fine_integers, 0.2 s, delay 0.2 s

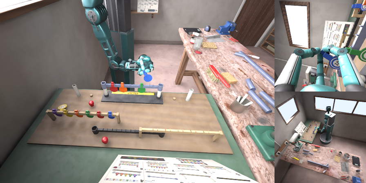R 210 401 214, 89 41 20, -1 46 -89, 7, tips 0 -7 148, 14 8 151, -11 6 151. Base. Camera 722 643 612, -62 -34 -71, -49 87 1
21035,40137,21428,-9807,9895,-5867,750,0,-743,14769,1379,796,15114,-1108,640,15087,0,0,0

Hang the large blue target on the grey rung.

19688,43857,18231,-12346,8197,-8559,0,0,-557,14698,-128,92,14316,392,40,14208,0,0,0
